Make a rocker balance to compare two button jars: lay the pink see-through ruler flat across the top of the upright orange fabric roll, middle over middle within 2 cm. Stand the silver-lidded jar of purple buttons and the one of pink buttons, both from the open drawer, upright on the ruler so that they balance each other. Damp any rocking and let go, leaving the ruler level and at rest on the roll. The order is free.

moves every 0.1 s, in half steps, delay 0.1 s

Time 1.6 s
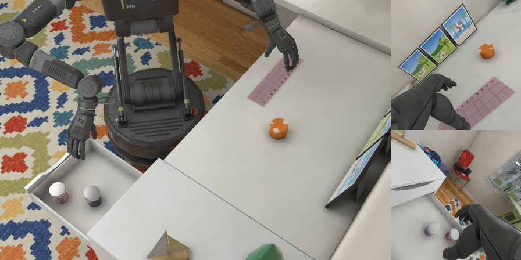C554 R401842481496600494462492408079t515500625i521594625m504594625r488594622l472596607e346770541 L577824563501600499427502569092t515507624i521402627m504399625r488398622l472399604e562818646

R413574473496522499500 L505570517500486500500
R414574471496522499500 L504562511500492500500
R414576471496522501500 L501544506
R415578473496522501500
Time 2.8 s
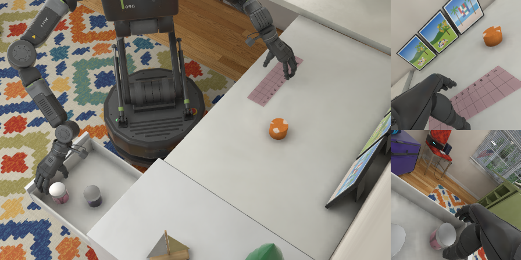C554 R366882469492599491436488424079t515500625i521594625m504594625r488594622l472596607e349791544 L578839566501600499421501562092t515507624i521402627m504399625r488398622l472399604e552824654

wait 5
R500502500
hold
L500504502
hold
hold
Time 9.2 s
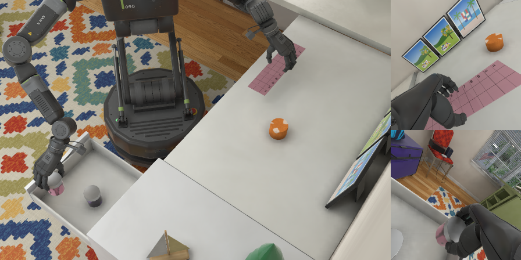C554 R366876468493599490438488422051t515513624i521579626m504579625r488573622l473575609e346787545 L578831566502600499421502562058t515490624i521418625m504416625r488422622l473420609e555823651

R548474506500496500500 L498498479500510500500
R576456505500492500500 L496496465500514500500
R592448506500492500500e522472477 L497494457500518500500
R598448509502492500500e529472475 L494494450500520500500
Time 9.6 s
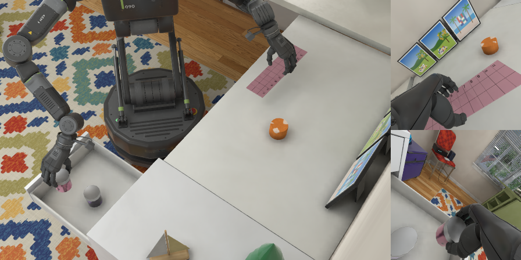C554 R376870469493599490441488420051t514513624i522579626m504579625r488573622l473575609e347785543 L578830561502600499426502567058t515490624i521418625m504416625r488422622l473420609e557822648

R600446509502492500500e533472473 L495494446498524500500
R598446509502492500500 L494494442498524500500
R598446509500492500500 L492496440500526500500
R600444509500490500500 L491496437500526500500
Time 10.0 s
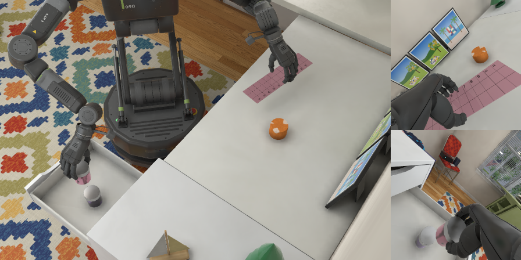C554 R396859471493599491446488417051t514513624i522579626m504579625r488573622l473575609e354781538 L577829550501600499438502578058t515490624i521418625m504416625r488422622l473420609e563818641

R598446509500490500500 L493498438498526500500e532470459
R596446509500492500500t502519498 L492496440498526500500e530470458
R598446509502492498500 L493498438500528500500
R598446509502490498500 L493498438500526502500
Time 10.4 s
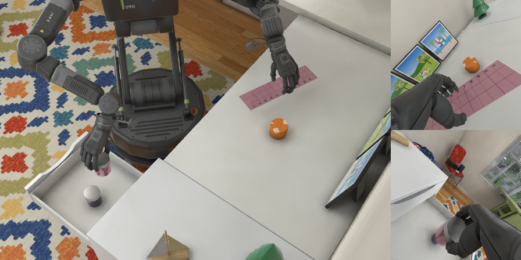C554 R416848472493599490451488414051t514513624i522579626m504579625r488573622l473575609e363777533 L576828537501600499453502588058t515490624i521418625m504416625r488422622l473420609e569813633

R598446509500490500500 L491500437498526502500
R598446511500488500500 L491502437498526500500
R600448509500486500500 L491502437498526500500
R600450509502482498500t503519497 L491502437498526500500
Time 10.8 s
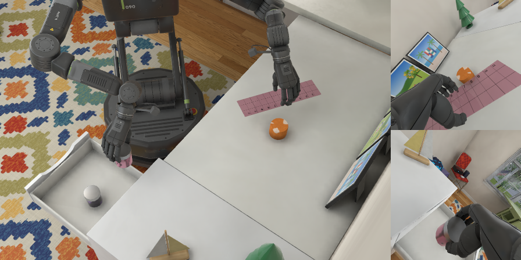C554 R436837474494599491458489410051t514513625i522579626m504579625r488573622l473575609e376773529 L574829524500600499470501595058t515490624i521418625m504416625r488422622l473420609e572809623

R602454510502478498500 L491502437498528500500
R600458509502474498500 L490502439498526500500
R600464511502468500500 L492500442498524500500
R592472510502464500500 L493502448498522500500
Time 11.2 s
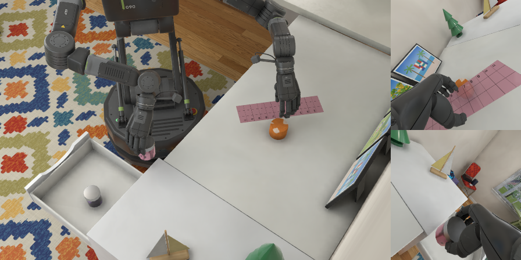C554 R457828476496600492472491404051t516513625i522579626m504579625r488573622l473575609e389768527 L573829512500600499488501599058t515490624i521418625m504416625r488422622l473420609e572808612

R578482509502462498500 L494500454500520500500
R563490509502462498500 L493502460500518500500
R552496507502462498500 L494500464498516500500
R546502506502462498500 L494500477498510500500
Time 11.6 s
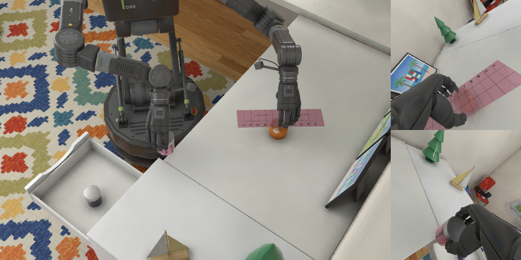C554 R472825477498600493498493400051t516513625i522579626m504579625r488573622l473575609e397766527 L572830502500600499502501600058t515490624i521418625m504416625r488422622l473420609e570808601

R542504505502462498500 L496500489
R541506507502462498500
R545510508502462498500
R557518510502464500500
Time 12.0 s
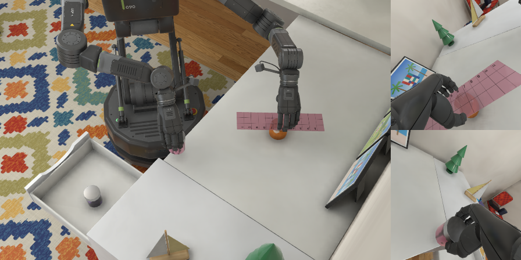C554 R483826479500600495528495404051t516513625i522579626m504579625r488573622l473575609e400768527 L572830500500600498505502600058t515490624i521418625m504416625r488422622l473420609e569808598

R573526511502466500500
R577528511502474498500
R567528510500486498500e560538515
R543520508e544536514 L498498502500502500500
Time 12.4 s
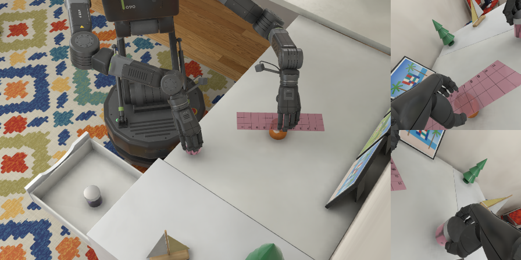C554 R496831480501600497544497410051t516513625i522579626m504579625r488573622l473575609e408771529 L572830500500600498505502600058t515490624i521418625m504416625r488422622l473420609e569808598

R521514506
hold
hold
hold
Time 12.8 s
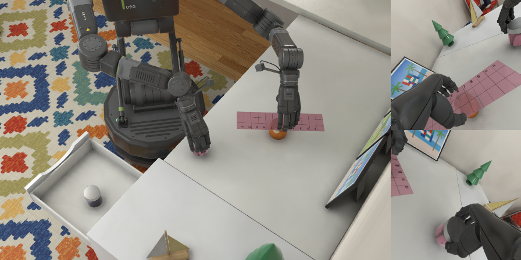C554 R501833481501600496545496411051t516513625i522579626m504579625r488573622l473575609e414776531 L572829500500600498506502600058t515490624i521418625m504416625r488422622l473420609e569808598

hold
hold
R498498502t500519497i498487498
R497496504 L497500504
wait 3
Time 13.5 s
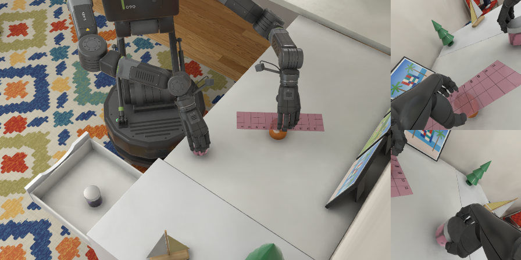C554 R501833481501600496545496411051t515513625i521580626m504579625r488573622l473575609e414776531 L572830500500600498506502600058t515490624i521418625m504416625r488422622l473420609e569808598

R498512502 L498506502
R498524500500498500500e507522505 L498516502
R498528500e507530505 L498522502
R498522502500500500500t501514498i500490498m501496499e505524505 L498518502i500509499
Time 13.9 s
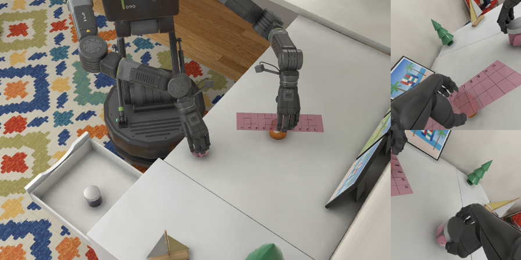C554 R501836481501600496545496411051t515513625i520580626m504579625r488573622l473575609e414777531 L572832500500600498506502600058t515490624i521418625m504416625r488422622l473420609e569808598

R497512504t500505500i500497500m500499500 L498510502t501488500i500505500m500503500r500497500l500497500
Rt500499500i500501500m500501500r500501500l500501500 L498504502t501499500i500497500m500498500r500491500l500493500
Ri500501500m500501500r500502500l500502500 Lt500507500i500492500m500494500r500488500l500491500
Rt500498500i500501500m500502500r500503500l500503500 Lt500509500i500491500m500494500r500490500l500491499
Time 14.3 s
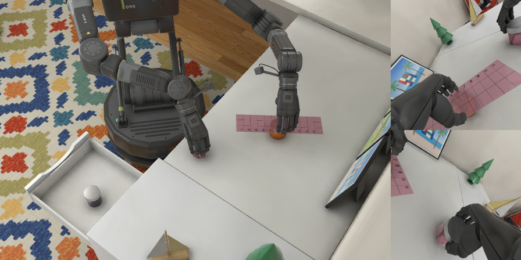C554 R500837481501600496545496411054t515512625i521581626m504580625r488573622l473575609e414781532 L572834500500600498506502600058t515489625i521417625m504414626r488417622l472415609e568809599

R500504502t500498500i500502500m500502500r500503500l500503500 Lt500510500
Rt500494500i500505500m500506500r500507500l500507500 Lt500505500i500498500l500497499
Rt500491500i500510500m500510500r500516500l500513499 Lt500501500
Rt500490500i500510500m500511500r500517500l500514498 Lt500499500
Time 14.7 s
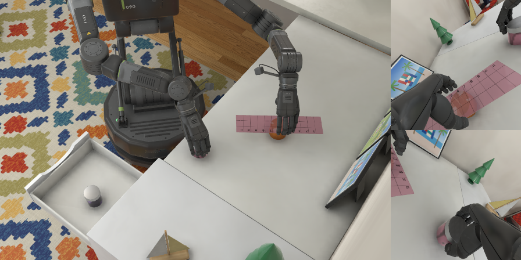C554 R501838481501600496545496411062t515508625i521585626m504584625r488579622l473581609e414781532 L572834500500600498506502600074t515498625i521409626m504409626r488409622l472408608e568809599

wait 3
Rr500501500
hold
hold
R492466501500500498500t500498500i500503500m500502500r500502500l500502500 L494474501t500505500i500495500m500495500r500494500l500496498
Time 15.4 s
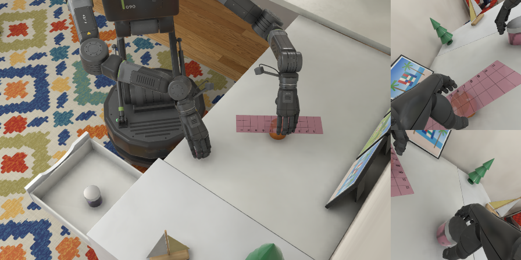C554 R501838481501600496545496411079t515499625i521593626m504594625r487594622l473593607e414781532 L572834500500600498506502600073t515498625i521409625m504409626r488409622l472407608e568809599

R482436499501502496500t501500500i500501500m501500500r500500499 L488448500t500503500i500497500m500497500r500497500l500497499
R448428493500510488500t500501500r500499500l500500501 L476432496500498500500r500498500
R415452489501516482500m500499500r500499500l500501500 L463436493
R387480482502520476500t500501500i500499500 L449442489
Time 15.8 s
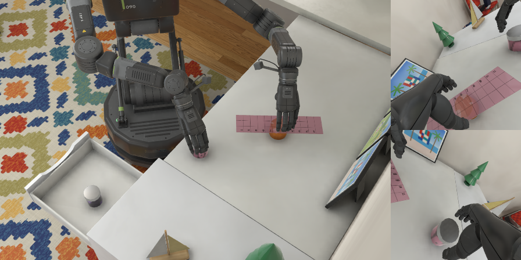C554 R497828480504600496543495410080t515499625i521595626m504594625r487594621l472595607e408776529 L570826499499600498505502600080t515501625i521406626m504406626r488406622l472405607e569807596

R381500481503520474500 L438448485500498500500
R379514481505522472500 L428458483
R383514484503522472500e382534522 L422470482500496500500
R381518483503522474500 L420476482
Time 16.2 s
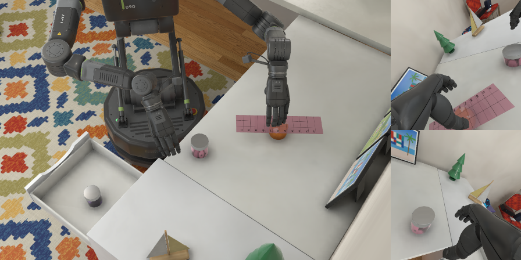C554 R475826476521598496528490405079t515500625i521594626m504594625r487594622l472596607e382779529 L558815496499600498504502600079t515501625i521406626m504406626r488406622l472404607e567805589

R381520483503520474500 L418476480500498500500
R383526484503520474500 L416478479502498500500
R383530484502520476500 L416478481502496500500
R385536486502520476500 L416478481
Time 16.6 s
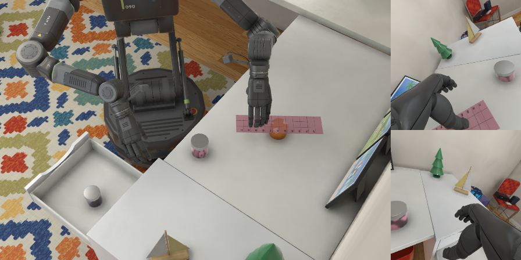C554 R450830472539592493510488401079t515500625i521594626m504594625r487594622l472596607e355787539 L540810491499600499502501600079t515501625i521406626m504406626r488406622l472404607e559805578

R387538486502518478500 L418476482
R391546487502518478500 L418478480500498500500
R391550487501518480500 L416478479500496500500
R393556487501516480500 L418478482
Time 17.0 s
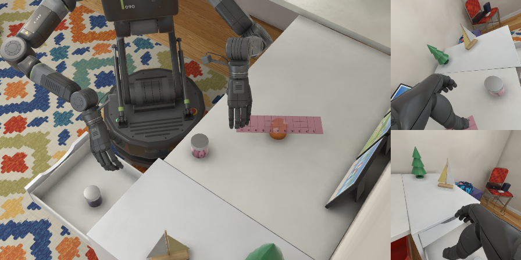C554 R430837469550586489497489401079t515500625i521594626m504594625r487594622l472596607e344790547 L526805488499600499500501600079t515501625i521406626m504406626r488406622l472404607e553804570

R397560488501514482500 L420478482500498500500
R400566489501514482500 L426480483500498500500
R408566490501514484500 L432482484500498500500
R424558493502510488500 L442484486500498500500
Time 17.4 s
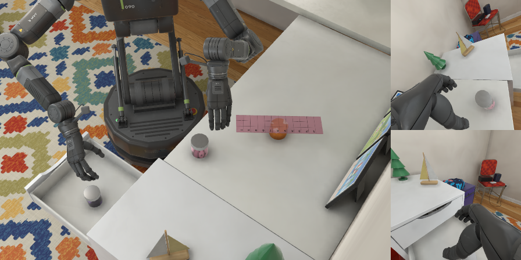C554 R410848466560578484485491401079t515500625i521594626m504594625r487594622l472596607e336794557 L510801484500600500498500600079t515501625i521406626m504406626r488406622l472404607e544801561

R444544496501508492500 L453488490500498500500
R470526499 L472492495
R489512502500502498500 L490498498
hold
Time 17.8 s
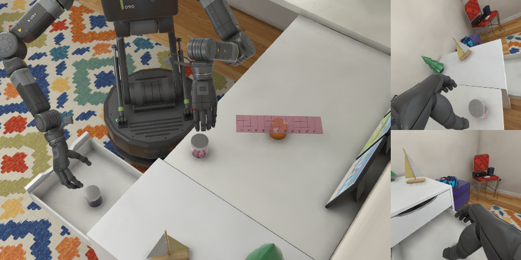C554 R397857464564574481479493402079t515500625i521594626m504594625r487594622l472596607e334796560 L499798481500600500497500600079t515501625i521406626m504406626r488406622l472404607e537798555

hold
hold
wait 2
R506500501 L504502503
hold
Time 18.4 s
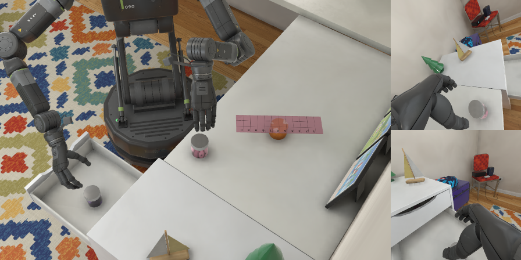C554 R397858464564574481479493402079t515500625i521594626m504594625r487594622l472596607e334796560 L499798481500600500497500600079t515501625i521406626m504406626r488406622l472404607e537799555

hold
R502502502
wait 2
Le511486498
Le528470501
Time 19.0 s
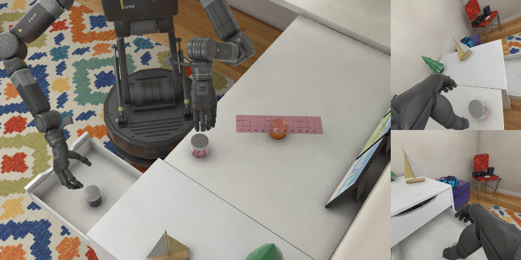C554 R398858464564574481479494402079t515500625i521594626m504594625r487594622l472596607e334796560 L500798481500600500497500600079t515501625i521406626m504406626r488406622l472404607e537799555

Le544452504
Le546446506
Le544442506
Le538440505
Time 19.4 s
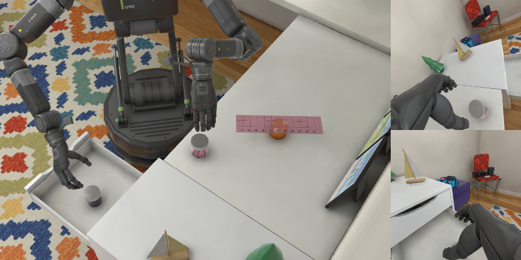C554 R398858464564574481479493402079t515500625i521594626m504594625r487594622l472596607e334796560 L500798481500600500497500600079t515501625i521406626m504406626r488406622l472404607e544791556

Le533440506
Le529438507
hold
Le508478501
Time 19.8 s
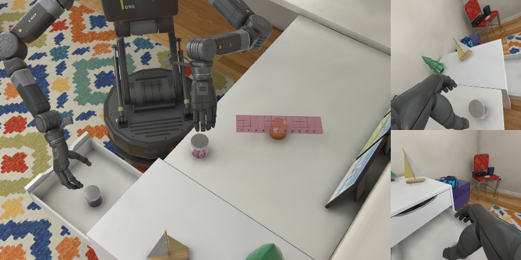C554 R398858464564574481479493402079t515500625i521594626m504594625r487594622l472596607e334796560 L500798481500600500497500600079t515501625i521406626m504406626r488406622l472404607e551780558

hold
hold
L502500502
hold
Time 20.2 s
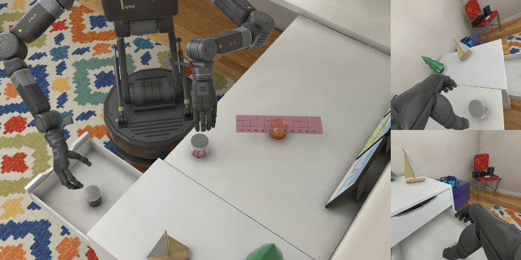C554 R398858464564574481479494402079t515500625i521594626m504594625r487594622l472596607e334796560 L500798481500600500497500600079t515501625i521406626m504406626r488406622l472404607e552777558

R502506502 L502506502
R502520502e498520500 L502520500e492534490
R502540502e496546501 L502540500502500500500e487570483
R502558502502500500500e493566503 L500560500e485592479
R500562500e495572503 L500564498e487592480
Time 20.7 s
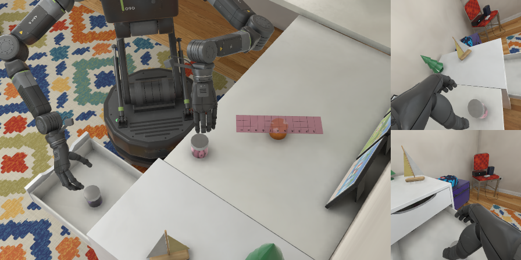C554 R398862465564574481479494402079t515500625i521594626m504594625r487594622l472596607e334801560 L500802481500600501497499600079t515501625i521406626m504406626r488406622l472404607e551785557

R502554502e493568503 L500556500500500500500e491582480
R501548504500500500500e491564503 L502550502e494574479
R502544502e490562500 L501544504e494572477
R500546502e490562500 L502546502e492572474
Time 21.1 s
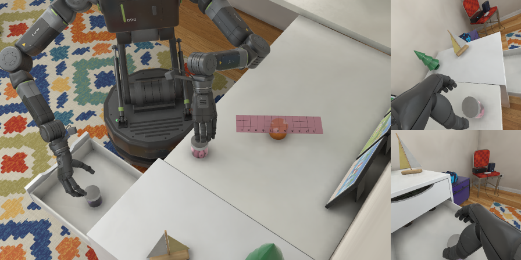C554 R398873465564574482479495402079t515500625i521594626m504594625r487594622l472596607e333815560 L500814480499600501497499600079t515501625i521406626m504406626r488406622l472404607e550802554

R500542500e490562500 L500544502e490572474
R502538500498500500500e489562502 L499538504e489572472
R502524500e487558502 L501526504498500500500e487566467
R502506500498500500500e489540502 L501506504e485546471
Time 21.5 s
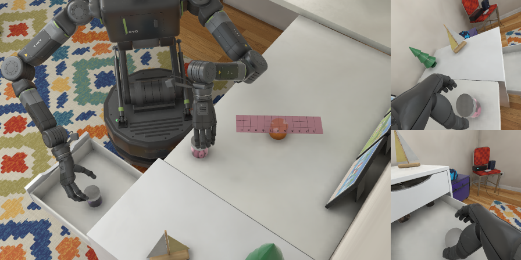C554 R398882465564574482479494402079t515500625i521594626m504594625r487594622l472596607e331828561 L500823480499600501497499600079t515501625i521406626m504406626r488406622l472404607e549818549

R502494500 L501496506498500500500e487520481
L501492504
hold
R502506502500500500500
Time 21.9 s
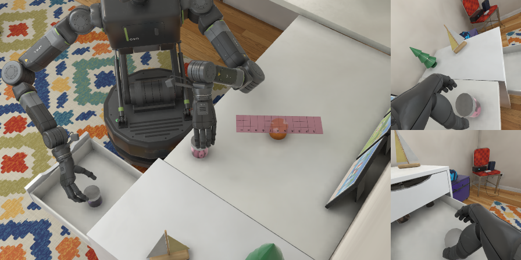C554 R398882464564574481479493402079t515500625i521594626m504594625r487594622l472596607e329833562 L500822481500600500497500600079t515501625i521406626m504406626r488406622l472404607e547824546

hold
R500510502 L502510502500500498500
R501528504 L502524502500502490500
R501548504 L502542502501504484500
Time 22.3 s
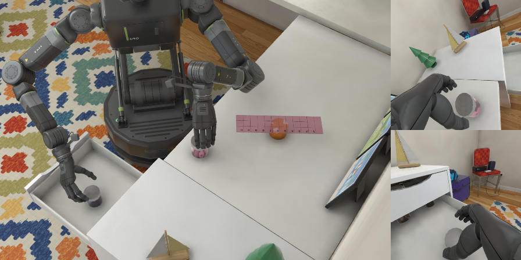C554 R398883464564574481479493402079t515500625i521594626m504594625r487594622l472596607e329833562 L500823481500600500497500600079t515501625i521406626m504406626r488406622l472404607e547824546

R502556502 L500554502500504486500
R502552502 L500556502
R502546502 L502552502
R502536502 L502544502
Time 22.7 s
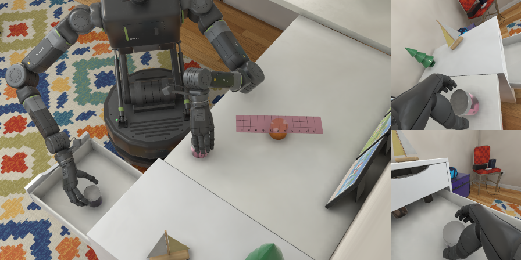C554 R398892465564574481479494402079t515500625i521594626m504594625r487594622l472596607e332838562 L500832481509600500499500600079t515501625i521406626m504406626r488406622l472404607e547828548

R500520500 L502526502
hold
hold
Rt500503500i500497500m500496500r500496500l500498501 Lt500497500i500503500m500503500r500504500l500503501
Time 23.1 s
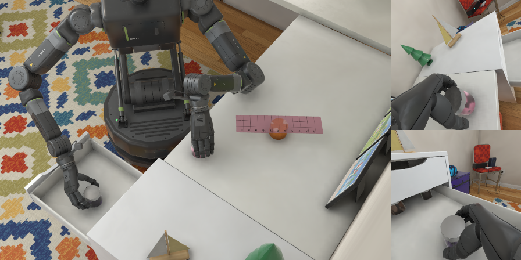C554 R398897465564574481479493402079t515500625i521594626m504594625r487594622l472596607e333840562 L500838481509600500499500600079t515501625i521406626m504406626r488406622l472404607e548831550

R502502502t500508500i500491500m500491500r500490500l500493502 Lt500491500i500509500m500509500r500509500l500509502
Rt500511500i500489500m500488500r500488500l500491502 Lt500489500i500511500m500512500r500512500l500510502
Rt500511500i500489500m500488500r500488500l500490501 Lt500489500i500511500m500512500r500512500l500511501
Rt500510500i500489500m500488500r500488500l500488500 Lt500490500i500511500m500512500r500512500l500512500
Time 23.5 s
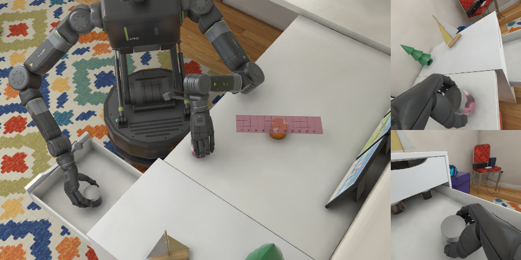C554 R398897465564574481479493402057t515510625i521583626m504582626r488582622l472586609e333840562 L500838481508600500499500600058t515490625i521417626m504417626r488418622l472416609e548831550

Rt500510500i500488500m500488500r500488500l500487500 Lt500490500i500512500m500509500r500512500l500512500
Rt500503500i500499500m500500499r500498500l500496500 Lt500498500i500501500m500500499r500503500l500503500
Rt500512499i500498499m500500499 Lt501489499i500502499m500500499
Rt501520497i500495498m500499498 Lt501481498i500505499m500502499
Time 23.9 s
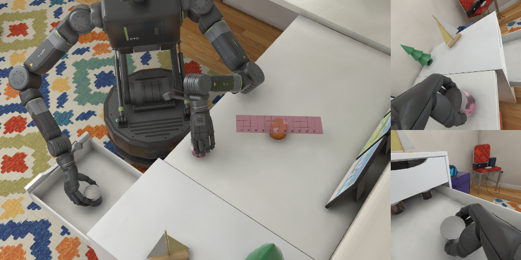C554 R398897465564574481479493402054t515510625i521580626m504579626r487574622l472576609e333840562 L500838481508600500499500600054t515490625i521421626m504420626r488426622l472425609e548831550

Ri500492499m500496499 Li500508499m501505499
R500494502t501519497i499488499m501491499r500497500l500498500 L502496502t501481497i500513499m501509499r500501500l500501500
R500478502i499487499r500496500l500497500 L502480502r500503500l500503500
R500458500m501490498 L502458502i499513498m500509498
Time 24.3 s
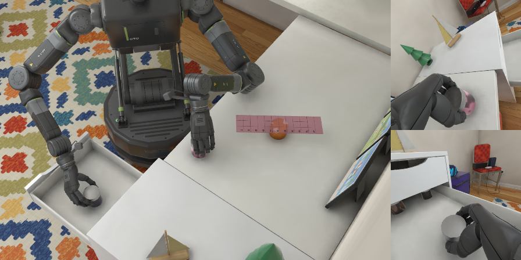C554 R398897465564574481479494402052t515514624i521581625m504580626r487575622l472577609e333840562 L500837481508600500499500600052t515486625i522420626m504420626r488425622l472423609e548831550

R502430500m500491498 L500432502
R502414502 L502416500e499432471
R502414502 L502414500e510414475
R500432502 L504430503e517418485
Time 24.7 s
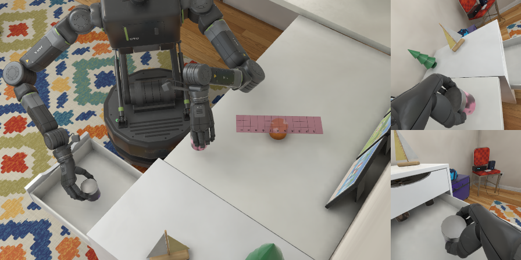C554 R398882465564574481479493402052t515513624i521580625m504579626r487574622l472575609e330835562 L500824481508600500499500600051t515487625i521421625m504421625r488427622l472426609e547823546

R500462502 L502462502e510452492
hold
R502500500
hold
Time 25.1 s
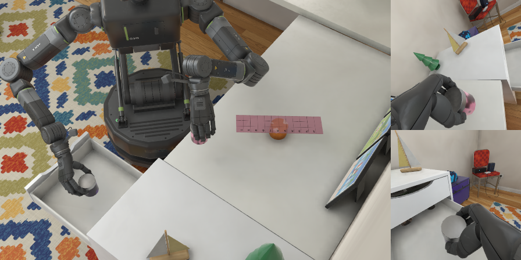C554 R398876465564574481479494402052t515513624i521580625m504579626r487574622l472575609e327830562 L500817481508600500499500600051t515487625i521421625m504421625r488427622l472426609e549813544

hold
L501500504
R509492506 L508500503
R537472510500498500500 L529500507500498500500e526486515
R566448518500494500500 L553498511500496500500e544478526
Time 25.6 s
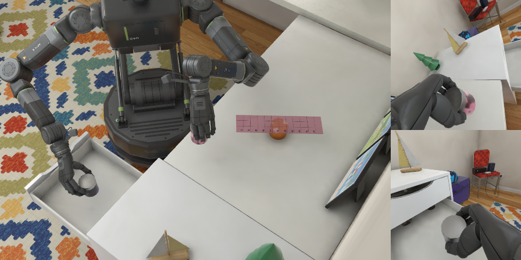C554 R398875465564574481479493402052t515513624i521580625m504579626r487574622l472575609e327830562 L500817481508600500499500600051t515487625i521421625m504421625r488427622l472426609e550813544

R588432521498494500500 L569496514500494500500e551482535
R592428522498494500500 L573498515500494500500
R594426522500494500500t500520497r500498499 L576498515500494500500
R592428522500492500500 L578498516500494500500
